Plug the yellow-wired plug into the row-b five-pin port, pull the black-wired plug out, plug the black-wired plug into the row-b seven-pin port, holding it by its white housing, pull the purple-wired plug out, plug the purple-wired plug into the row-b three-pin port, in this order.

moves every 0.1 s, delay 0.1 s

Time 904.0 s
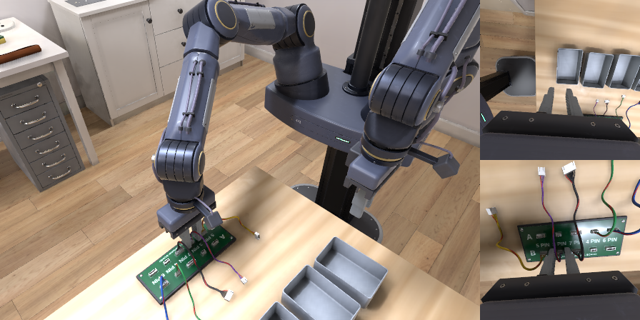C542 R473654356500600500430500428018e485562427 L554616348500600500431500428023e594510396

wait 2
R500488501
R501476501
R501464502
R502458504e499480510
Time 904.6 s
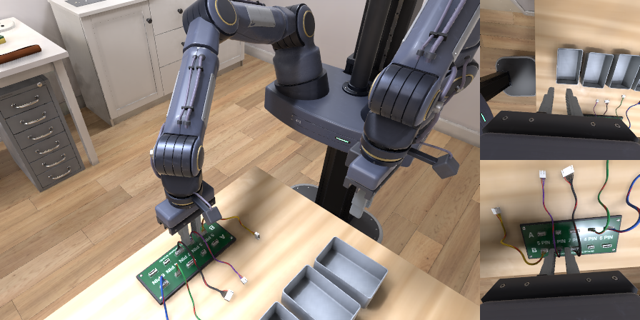C542 R473649356500600500430500428018e485559428 L554616348500600500431500428023e594510396

R504456510
R508458518
R511467524
R512474526
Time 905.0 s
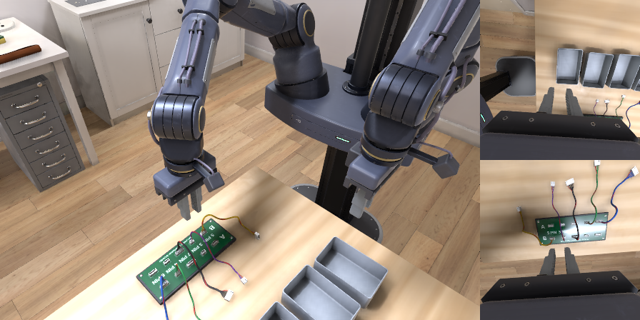C542 R475631360500600500430500428018e484547435 L554616348500600500431500428023e594510395

R510482523
R507489516
R504494509
hold
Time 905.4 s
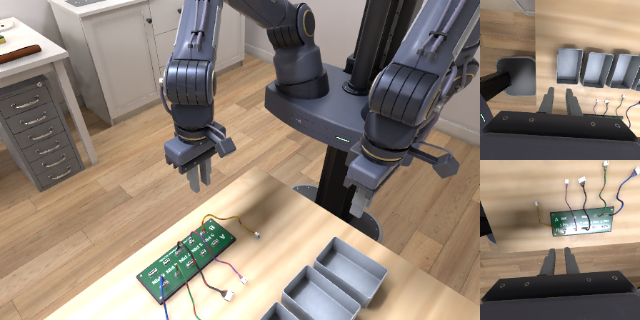C542 R479623369500600500430500428018e485537443 L554616348500600500431500428023e594510395

hold
hold
hold
hold
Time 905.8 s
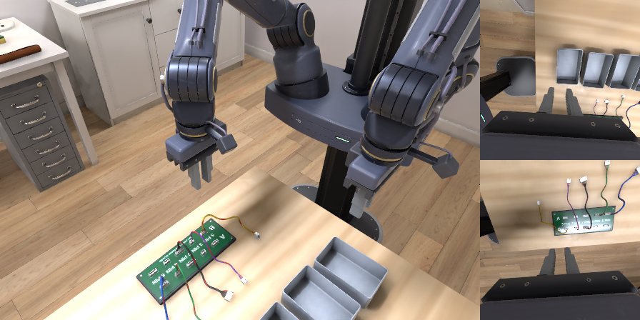C542 R480623370500600500430500428018e485537444 L554616348500600500431500428023e594510395

hold
hold
hold
hold
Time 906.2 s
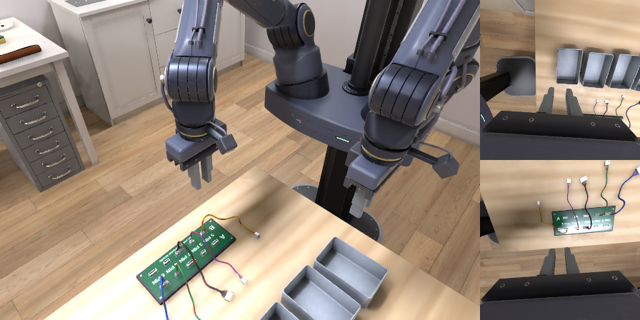C542 R480623370500600500430500428018e485537444 L554616348500600500431500428023e594510395

done
